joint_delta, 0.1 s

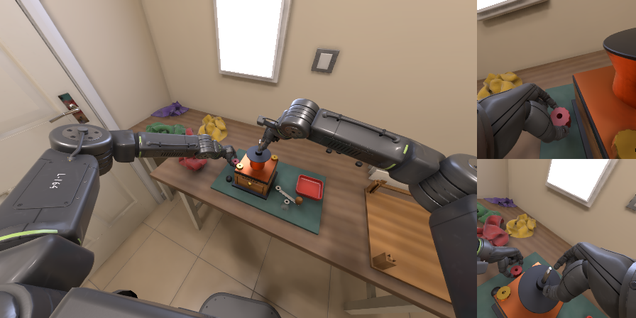R joints 86 29 -81 100 57 -69 82, 575 5 220, 0 34 -94, 100 0 0, 21, tips 12 16 104, 13 62 105, 5 36 63, -8 34 56, -18 33 50. L joints 90 39 -115 88 59 -25 81, 619 118 66, 0 -44 -90, -100 0 0, 18, tips 12 -18 104, 13 -59 105, 5 -38 53, -9 -36 47, -18 -35 43. Torso joints 700. Base. Camera 135 15 573, 70 12 -70, 18 -98 0

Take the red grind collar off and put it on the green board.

R500500500500500500500499t500500500i500500500m500500500r500499500l501500499 L463488501474454521528485t501485497i502514497m500500500r500500500l500500500 B500500500
